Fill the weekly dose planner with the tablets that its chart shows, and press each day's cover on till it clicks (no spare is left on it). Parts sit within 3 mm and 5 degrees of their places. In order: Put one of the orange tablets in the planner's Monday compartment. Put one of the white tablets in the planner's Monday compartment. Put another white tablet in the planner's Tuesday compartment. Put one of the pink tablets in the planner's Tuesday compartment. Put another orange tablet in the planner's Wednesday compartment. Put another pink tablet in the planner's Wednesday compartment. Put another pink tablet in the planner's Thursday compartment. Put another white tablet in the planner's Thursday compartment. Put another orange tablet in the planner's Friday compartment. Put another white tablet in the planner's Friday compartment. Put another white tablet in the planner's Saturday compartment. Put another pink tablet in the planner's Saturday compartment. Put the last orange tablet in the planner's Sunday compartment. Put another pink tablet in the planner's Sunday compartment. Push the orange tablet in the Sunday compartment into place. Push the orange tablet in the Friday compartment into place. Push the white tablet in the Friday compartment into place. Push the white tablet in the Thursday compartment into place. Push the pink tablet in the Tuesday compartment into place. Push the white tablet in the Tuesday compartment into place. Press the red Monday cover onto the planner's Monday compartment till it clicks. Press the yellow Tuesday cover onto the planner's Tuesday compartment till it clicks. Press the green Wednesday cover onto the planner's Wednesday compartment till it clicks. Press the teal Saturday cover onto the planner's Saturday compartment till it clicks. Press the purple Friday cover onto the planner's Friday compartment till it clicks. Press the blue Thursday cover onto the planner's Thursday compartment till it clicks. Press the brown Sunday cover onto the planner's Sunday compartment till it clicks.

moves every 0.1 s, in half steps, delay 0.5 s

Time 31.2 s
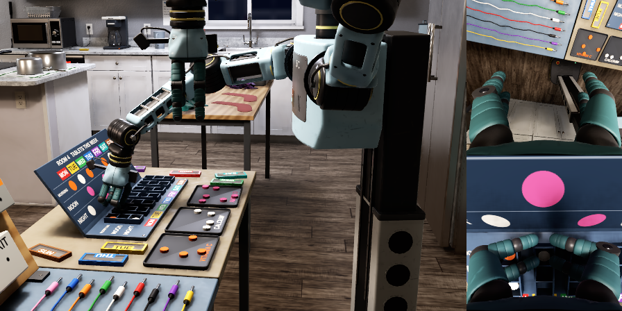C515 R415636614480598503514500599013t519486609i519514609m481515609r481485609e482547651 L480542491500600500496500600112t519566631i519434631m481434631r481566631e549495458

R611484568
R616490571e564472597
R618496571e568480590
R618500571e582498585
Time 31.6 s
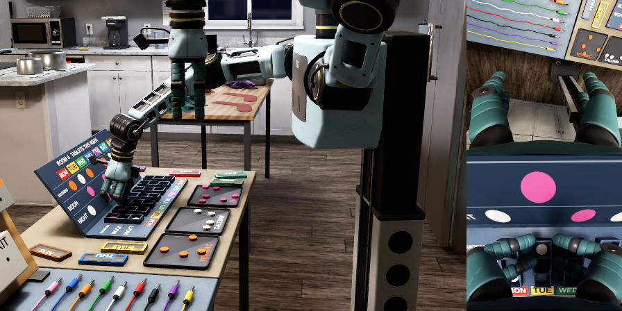C515 R417632616479598503514500599021t519481609i519519609m481518609r481482609e484544656 L480542491500600500496500600112t519566631i519434631m481434631r481566631e549495458

R618504571e596512586
R616506571
R615514569e613524570
R611520568e613520558
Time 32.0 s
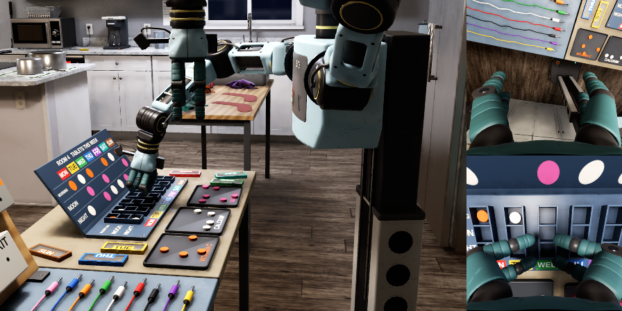C515 R434629626478598503514500599022t519481609i519519609m481519609r481481609e493538673 L480542492500600500496500600112t519566631i519434631m481434631r481566631e549495458

R592524558
R568524543
R540518524
R519510510
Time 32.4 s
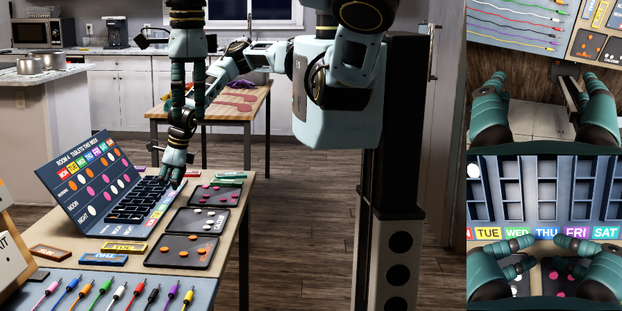C515 R452629637479598503514500599022t519481609i519519609m481519609r481481609e509538688 L480542491500600500496500600112t519566631i519434631m481434631r481566631e549495458

hold
hold
hold
hold
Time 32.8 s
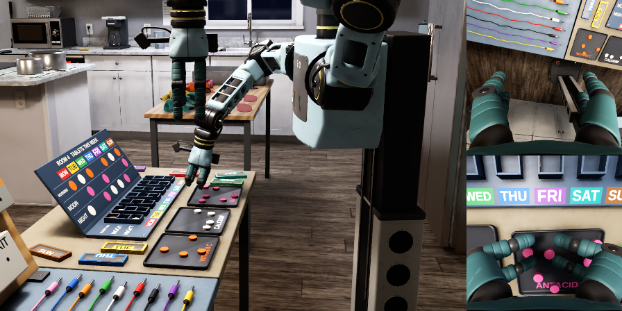C515 R471633649479598503514500599022t519481609i519519609m481519609r481481609e527541696 L480542492500600500496500600112t519566631i519434631m481434631r481566631e548495458

hold
hold
hold
R502500498
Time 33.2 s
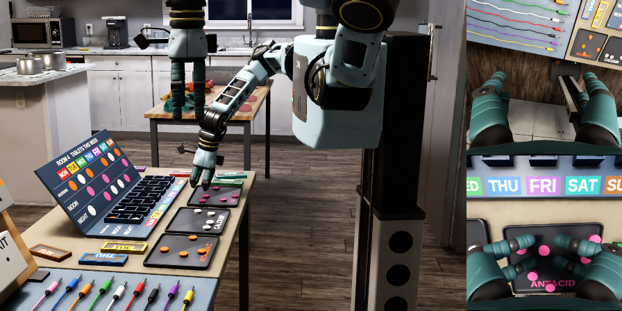C515 R473635650479598503514500599022t519481609i519519609m481519609r481481609e529541697 L480542492500600500496500600112t519566631i519434631m481434631r481566631e548495458

hold
R502500500
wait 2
R500510500
R500522500
R500530500
R500528502t500505500i500495500m500495500r500505500
R500518500
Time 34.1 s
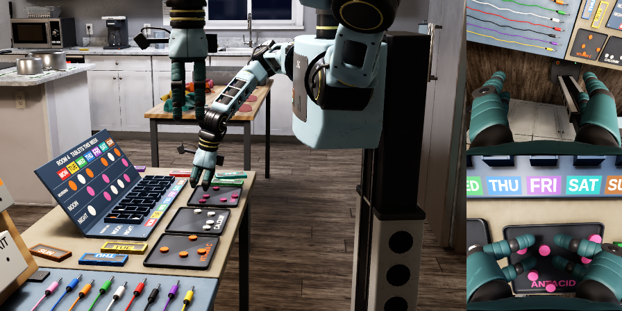C515 R473635650480598503514500599022t519481609i519519609m481519609r481481609e528541697 L480542492500600500496500600112t519566631i519434631m481434631r481566631e548495458

R502512502t500505500i500495500m500495500r500505500
Rt500501500i500499500m500499500r500501500
R502502500t500502499i500497498m500497498r500503498
Ri500496498m500496498r500504498
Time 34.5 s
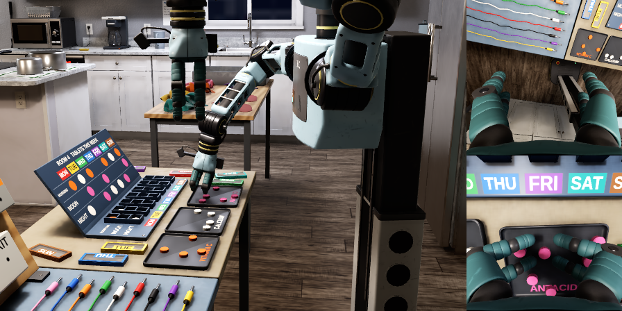C515 R473638650480598503514500599022t519481609i519519609m481519609r481481609e527542696 L480542492500600500496500600112t519566631i519434631m481434631r481566631e548495458

Rt500502499i500496498m500496498r500504498
hold
R500498500
R500490500
